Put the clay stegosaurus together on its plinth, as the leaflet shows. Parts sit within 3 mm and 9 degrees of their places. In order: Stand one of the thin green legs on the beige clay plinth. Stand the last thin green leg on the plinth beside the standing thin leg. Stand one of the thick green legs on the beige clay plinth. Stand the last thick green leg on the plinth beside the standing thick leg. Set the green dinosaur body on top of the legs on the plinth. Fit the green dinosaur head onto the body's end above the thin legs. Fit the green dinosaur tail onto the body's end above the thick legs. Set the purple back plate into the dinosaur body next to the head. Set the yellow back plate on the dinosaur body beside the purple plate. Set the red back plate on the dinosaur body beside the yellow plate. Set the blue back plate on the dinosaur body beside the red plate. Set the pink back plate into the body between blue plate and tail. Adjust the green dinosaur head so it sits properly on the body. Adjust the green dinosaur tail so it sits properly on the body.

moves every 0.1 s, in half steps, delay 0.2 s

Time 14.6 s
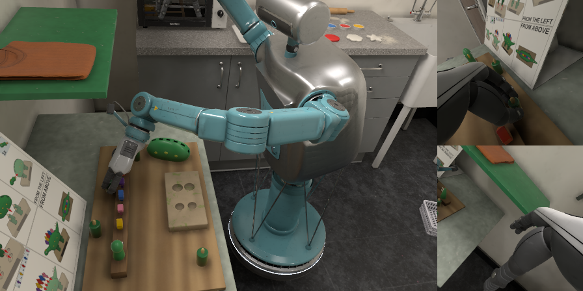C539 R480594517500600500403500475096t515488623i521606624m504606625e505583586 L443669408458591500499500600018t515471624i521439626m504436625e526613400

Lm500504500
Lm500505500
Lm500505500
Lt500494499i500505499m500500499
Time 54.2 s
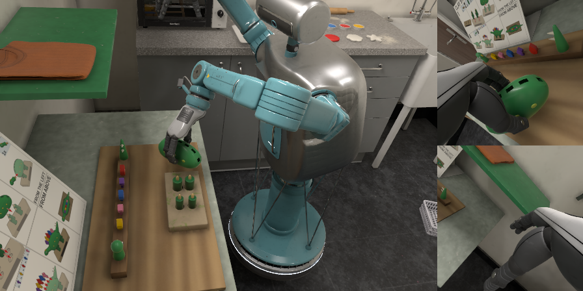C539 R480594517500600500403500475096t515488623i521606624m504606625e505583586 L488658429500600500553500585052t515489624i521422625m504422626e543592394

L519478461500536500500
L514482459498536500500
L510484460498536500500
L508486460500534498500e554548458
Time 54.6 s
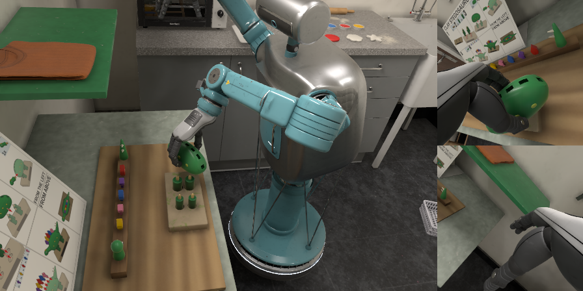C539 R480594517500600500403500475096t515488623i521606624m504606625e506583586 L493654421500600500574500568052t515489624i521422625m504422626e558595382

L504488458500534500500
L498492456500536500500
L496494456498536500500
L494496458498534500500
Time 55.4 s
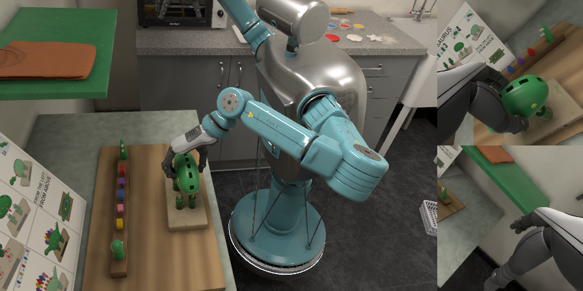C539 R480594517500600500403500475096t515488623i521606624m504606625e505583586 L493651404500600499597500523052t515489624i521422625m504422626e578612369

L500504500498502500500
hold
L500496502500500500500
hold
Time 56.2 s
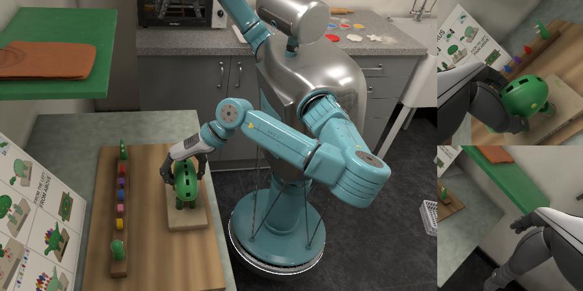C539 R480594517500600500403500475096t515488623i521606624m504606625e505583586 L493654402500600498599500517052t515489624i521422625m504422626e579614369

L502506500
L500506500
L500506500
L500506502
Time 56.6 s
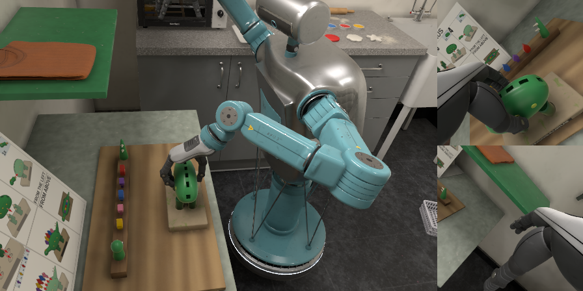C539 R480594517500600500403500475096t515488623i521606624m504606625e505583586 L493656402500600498599500517052t515489624i521422625m504422626e580615368

L500506502
L500506500
L500504500
hold
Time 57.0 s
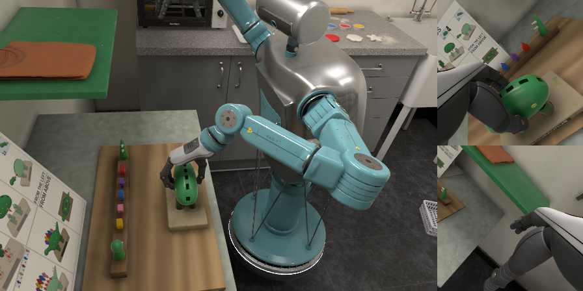C539 R480594517500600500403500475096t515488623i521606624m504606625e505583586 L493658402500600498599500517052t515489624i521422625m504422626e579616368

hold
L502504500t500485499i499510499m501506499
Lt500495500i500503500m500502500
Lt500501500i500499500m500499500
Lt500501500i500499500m500499500
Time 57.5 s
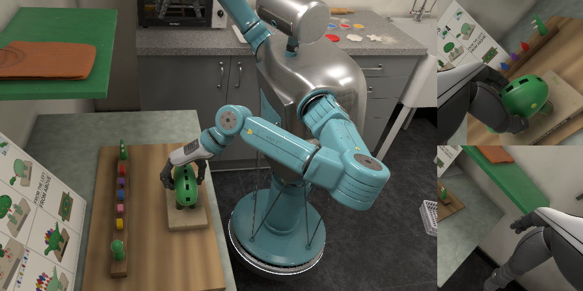C539 R480594517500600500403500475096t515488623i521606624m504606625e505583586 L493658402500600498598501517052t515489624i521422625m504422626e580616368

Lt500502500i500498500m500498500
Lt500502500i500498500m500498500
Lt500504500i500495500m500494500
Lt500502500
Lt500499500m500497500
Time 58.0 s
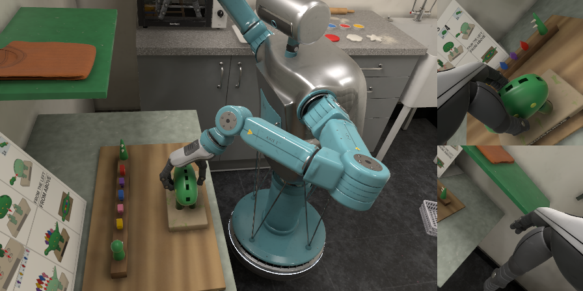C539 R480594517500600500403500475096t515488623i521606624m504606625e505583586 L493659402500600498598500517058t515492624i521419626m504419626e580616368

hold
L498496500
L498484500
L498466500
L496442496498500500500e496474506
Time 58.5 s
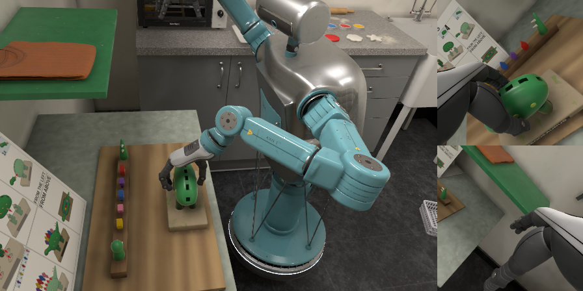C539 R480594517500600500403500475096t515488623i521606624m504606625e505583586 L493658402500600498598500517062t515492624i521415626m504414626e580616368

L485426487496502500500e488464510
L467440461492500498500
L446466438488500496500
L433488426484500497500
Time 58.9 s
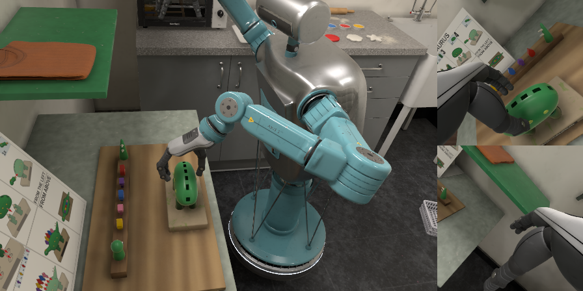C539 R480594517500600500403500475096t515488623i521606624m504606625e506583586 L492648400500600497599501517062t515492624i521415626m504414626e578611369

L431496425482500499500
L431498423482500499500
L431498423484500499500e451486520
L433502422484498499500e449490522
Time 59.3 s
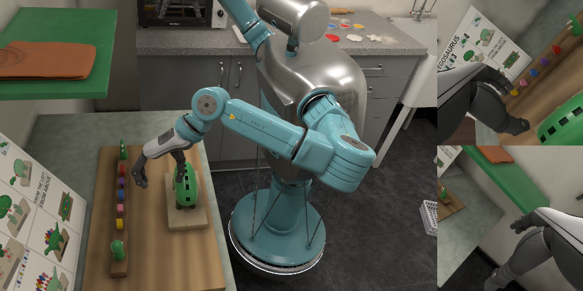C539 R480594517500600500403500475096t515488623i521606624m504606625e505583586 L479643386502599487599500517062t515492624i521415626m504414626e570608372

L437508424482498501500e449494522
L449530430486500501500
L464546441490500500500
L481552461494500500500
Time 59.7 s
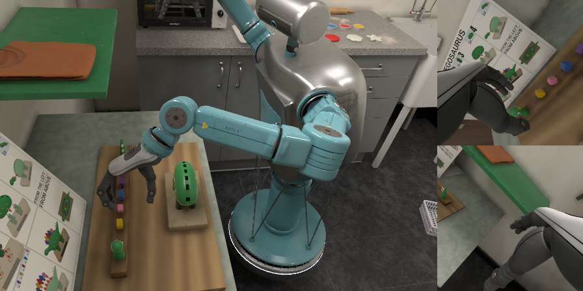C539 R480594517500600500403500475096t515488623i521606624m504606625e505583586 L465643369504597476598500518062t515492624i521415626m504414626e558606377

L493540478
L500522492
hold
L500502500
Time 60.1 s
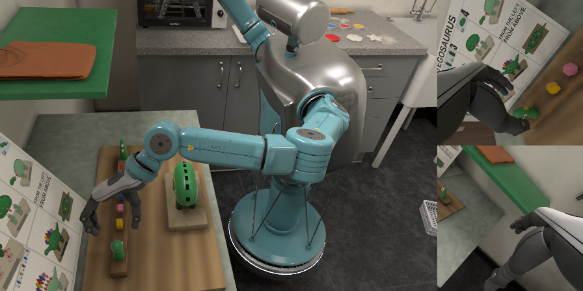C539 R480594517500600500403500475096t515488623i521606624m504606625e505583586 L460652360504596472598501517062t515492624i521415626m504414626e554610377

hold
hold
L502512496t500495500i500505500m500505500
L502526492
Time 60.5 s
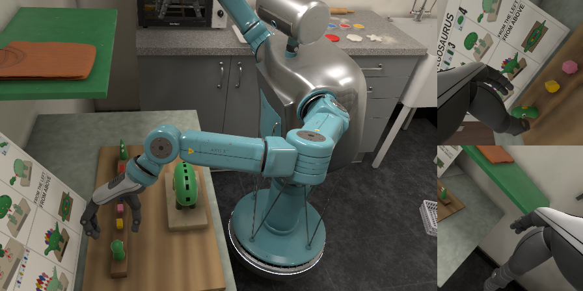C539 R480594517500600500403500475096t515488623i521606624m504606625e505583586 L460653360504596472599501517062t515492624i521415626m504414626e554610377

L503546486t500495500m500506499
L501554484t500496500i500505500m500506499
L501550486t500496500i500505500m500506500
L502534490t500496500i500505500m500505500
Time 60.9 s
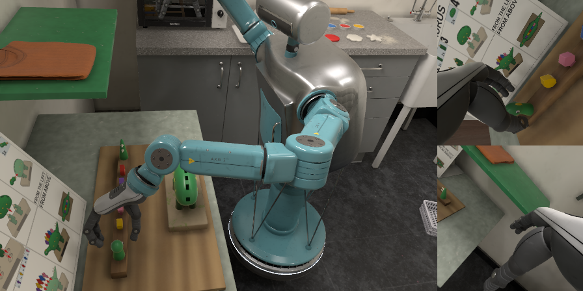C539 R480594517500600500403500475096t515488623i521606624m504606625e505583586 L461660358504596472598501517052t515487624i521420626m504420625e555612376

L502518494t500496500i500505500m500505500
Lt500496500i500506500m500505500
Lt500496500i500506500m500505500
Lt500496500i500506500m500505500
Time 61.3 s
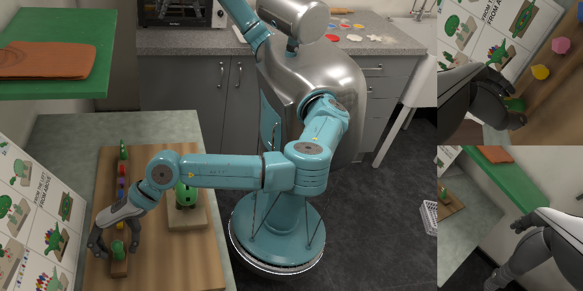C539 R480594517500600500403500475096t515488623i521606624m504606625e505583586 L461666356504596472598501517041t516482624i521426626m504427625e555616375

Lt499496500i500506500m500505500
Lt499495500i500506500m500505500
Lt500495500i500506500m500505500
Lt500495500i500506500m500505500
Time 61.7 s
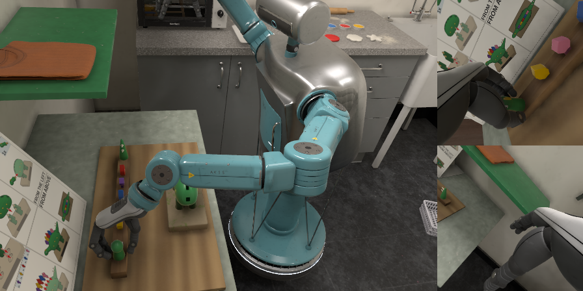C539 R480594517500600500403500475096t515488623i521606624m504606625e505583586 L461666356504596472598501517030t515478625i521433626m504433625e555616375

Lt500495500i500506500m500505500
Lt500495500i500501500m500505500
Lt500499500i500500499m500505500
Lt500497499i500505498m500501499
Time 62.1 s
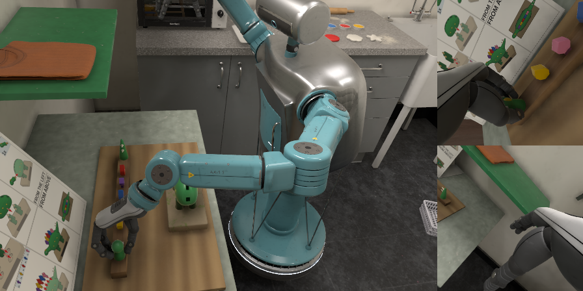C539 R480594517500600500403500475096t515488623i521606624m504606625e505583586 L461666356504596472599501517018t515473625i521439626m504439625e555616375

Lt501491497i500509497m500502498
Lt501487496i499511497m500503498
Li499509498
hold
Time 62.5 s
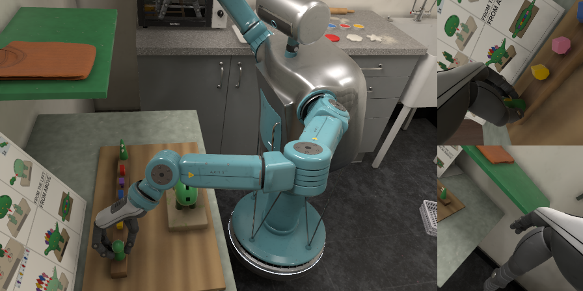C539 R480594517500600500403500475096t515488623i521606624m504606625e505583586 L461666356504596472598501517016t515471624i522440625m504440625e555616375

Li499510497
Lm500504498
Lt501488497
L500490500
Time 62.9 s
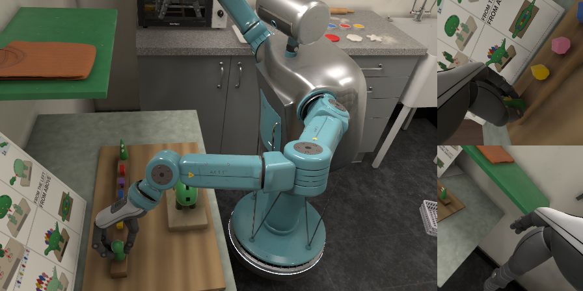C539 R480594517500600500403500475096t515488623i521606624m504606625e505583586 L461666356504596472599501517015t515471624i521440626m504440625e555616375

L500474500t501487497e500484504
L506458502504500500500t501486496i500511496
L518450505514500501500
L528460507524500505500t501485496i499512496m501505498
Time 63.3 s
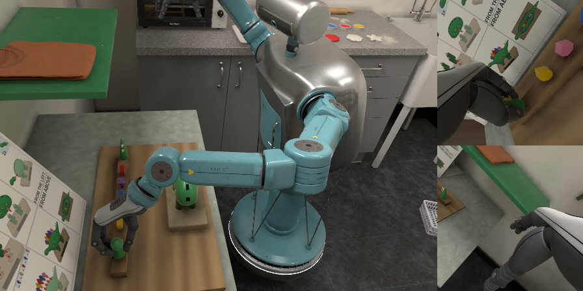C539 R480594517500600500403500475096t515488623i521606624m504606625e505583586 L461663356504596472599501517015t515471624i521440626m504441625e555615375

L534476511532500507500
L538490513536500507500
L540492512538502507500
L540494512538502507500t501484495
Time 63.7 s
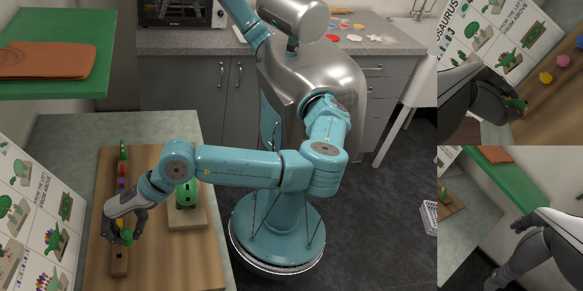C539 R480594517500600500403500475096t515488623i521606624m504606625e505583586 L467656359501600490598501517015t515471624i521441626m504441625e561614373

L540494512538502507500
L540494512538500505500
L540494512538500505500
L540496512536500507500
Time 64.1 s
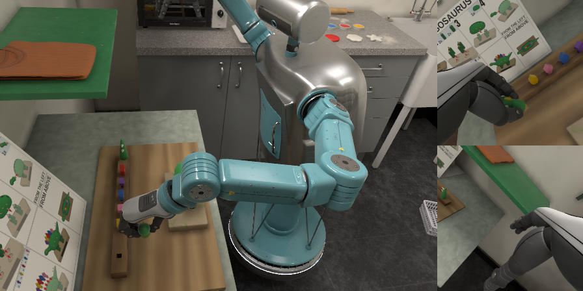C539 R480594517500600500403500475096t515488623i521606624m504606625e505583586 L474655362496599515599501517015t515471624i521441626m504441625e570618369

L540496512536502507500
L540496512538502507500
L538496513538502507500
L538498513538500505500
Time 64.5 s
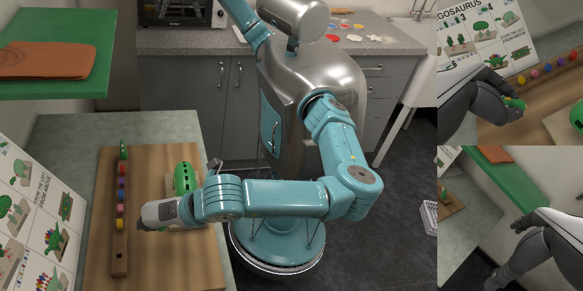C539 R480594517500600500403500475096t515488623i521606624m504606625e505583586 L484653366492590544599501516015t515471624i521441626m504441625e579623367

L541498514538500505500
L541498514536502507500
L538498513536502507500
L529500517530500505500
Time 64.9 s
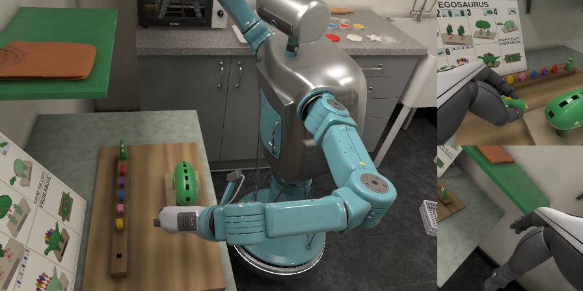C539 R480594517500600500403500475096t515488623i521606624m504606625e505583586 L492652370488574567599501516015t515471624i521441626m504441625e587627366

L517504523518500503500
L507506522508500502500
L502504512504500500500
hold
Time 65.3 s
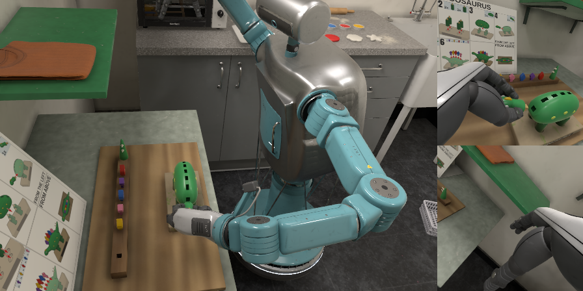C539 R480594517500600500403500475096t515488623i521606624m504606625e505583586 L497652375486560579599502516015t515471624i521441626m504441625e593630367

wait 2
L500502500
L500502502502500500500
L500502502504500500500
L500502504504500502500
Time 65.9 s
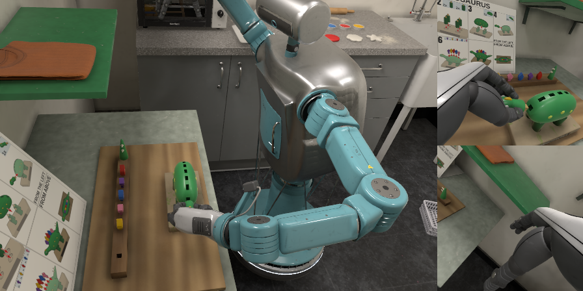C539 R480594517500600500403500475096t515488623i521606624m504606625e505583586 L497652376486559579599501516015t515471624i521441626m504441625e594630367

L498502506t503484495
L498502508
L498504510
L498504510
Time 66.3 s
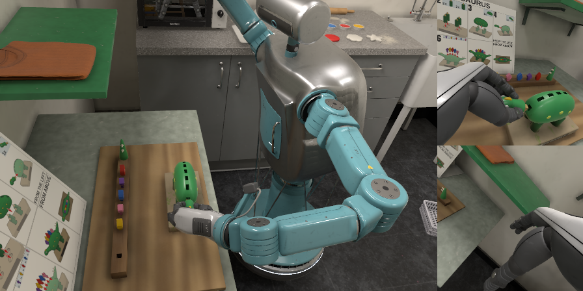C539 R480594517500600500403500475096t515488623i521606624m504606625e505583586 L497653377486557581599502516015t515471624i521441626m504441625e594630367

L498504510
L498504510
L498504510
L498504510
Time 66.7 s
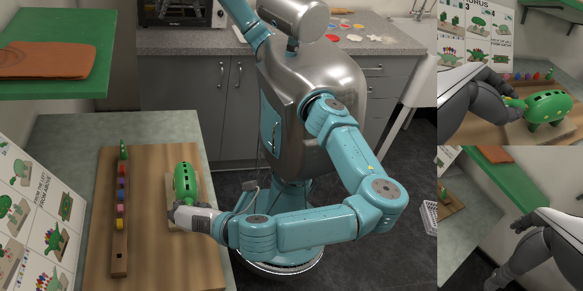C539 R480594517500600500403500475096t515488623i521606624m504606625e505583586 L497654379486557581599502516015t515471624i521441626m504441625e595630367

L498504508
L500504508
L500504506
hold
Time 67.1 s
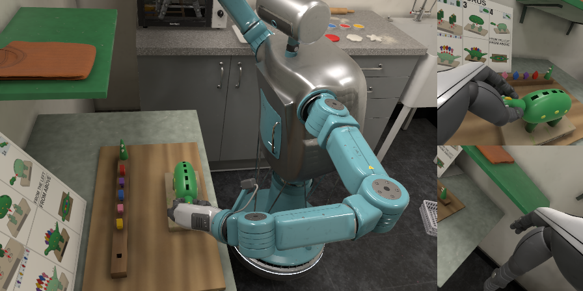C539 R480594517500600500403500475096t515488623i521606624m504606625e505583586 L496654381486557581599502516015t515471624i521441626m504441625e595631367

Lt501485495
hold
hold
Lt500492498i500506498m500502499
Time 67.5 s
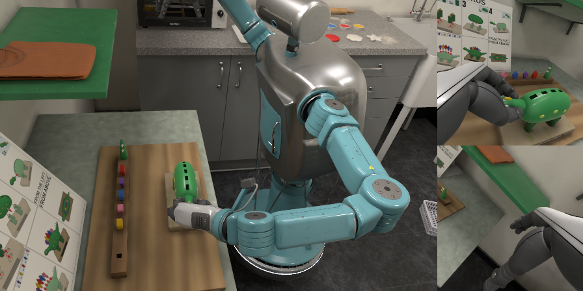C539 R480594517500600500403500475096t515488623i521606624m504606625e505583586 L496655382486557581599502516015t515471624i521441626m505441625e596631367

Lt500500501i500500501m500500501
Lt500501500i500499500m500499500
Lt500501500i500498500m500498500
Lt500502499i500498499m500498499
Lt500502500i500497500m500497500
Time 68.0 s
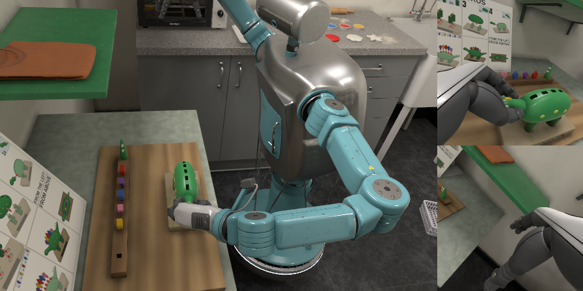C539 R480594517500600500403500475096t515488623i521606624m504606625e505583586 L496655381486557581599502516018t515472625i521439627m504440626e596631367

Lt500508500i499488499m500490500
Lt500508500i500488499m500489500
Lt500505500i500492499
Lt500501500
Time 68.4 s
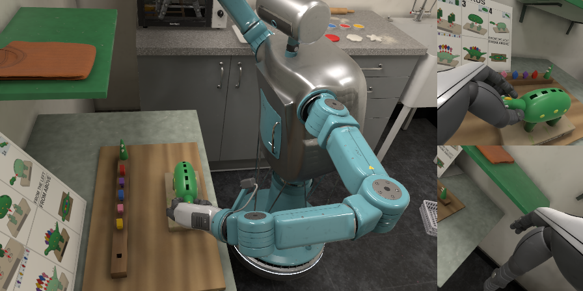C539 R480594517500600500403500475096t515488623i521606624m504606625e505583586 L496655382486557581599502516025t515475624i521435626m504435625e596631367

hold
hold
L502494492
L503484478
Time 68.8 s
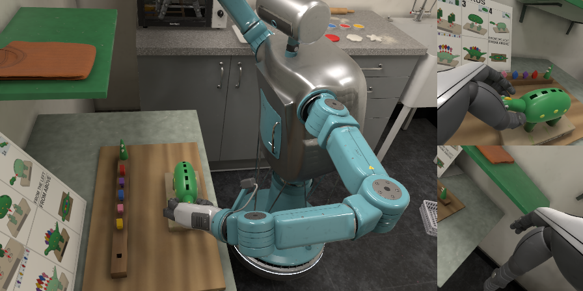C539 R480594517500600500403500475096t515488623i521606624m504606625e505583586 L496655382486557581599502516038t515480624i521427625m504427625e596631367

L501468478496500498500
L498452494490500498500
L485450531484500497500
L471462571478500495500
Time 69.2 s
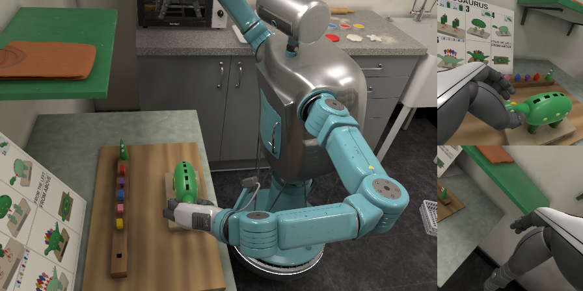C539 R480594517500600500403500475096t515488623i521606624m504606625e505583586 L497650378486559580599501516038t515480624i521427625m504427625e595630367

L454478596476500495500e470480497
Re502498502 L444488600476500497500e454470500
L434494597476500497500
L425500589478498497500
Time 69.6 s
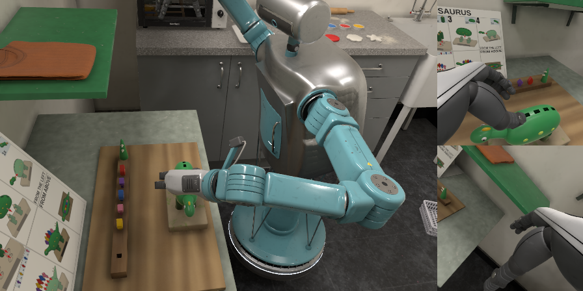C539 R480594517500600500403500475096t515488623i521606624m504606625e506582586 L490644393488571569599501516038t515480624i521427625m504427625e591627367

L419504583480498497500
L415508577480500497500e399456524
L411514571480500497500e395456534
L406516566482498497500e396460546
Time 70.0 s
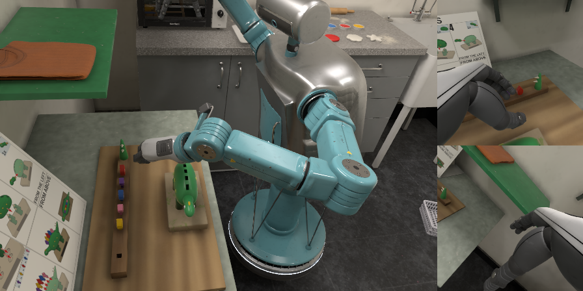C539 R480594517500600500403500475096t515488623i521606624m504606625e506582586 L474644411490582557599501516038t515480624i521427625m504427625e575620368

L408524561484498497500e400472552
L414530557484500499500e406484556
L436538548488500498500e428494547
L463538533
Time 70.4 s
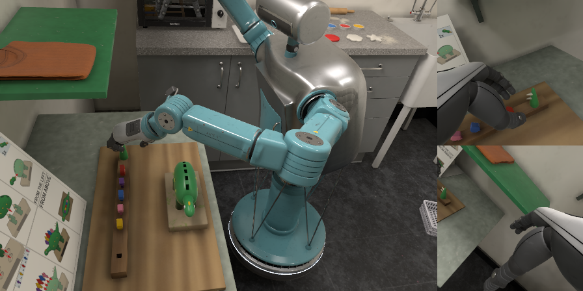C539 R480594517500600500403500475096t515488623i521606624m504606625e506583586 L455649424493589545599500516038t515480624i521427625m504427625e553611377

L487532517
hold
hold
hold
